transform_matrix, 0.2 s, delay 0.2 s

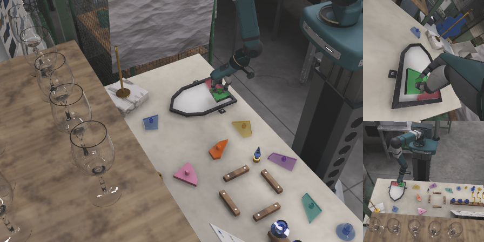R 413 -153 60, -1 -3 -100, 92 -39 0, 6, tips 15 30 124, 16 58 125, 7 45 63. Camera 989 911 1151, -24 -64 -73, -93 37 -1
matrix: 0.387 0.922 -0.010 0.413 0.922 -0.387 -0.034 -0.153 -0.036 0.004 -0.999 0.060; gripper: 0.006; thumb: 0.015 0.030 0.124; index: 0.016 0.058 0.125; middle: 0.007 0.045 0.063

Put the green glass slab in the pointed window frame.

matrix: 0.386 0.923 -0.010 0.412 0.922 -0.386 -0.034 -0.153 -0.035 0.004 -0.999 0.048; gripper: 0.000; thumb: 0.016 0.041 0.121; index: 0.018 0.048 0.122; middle: 0.007 0.044 0.063
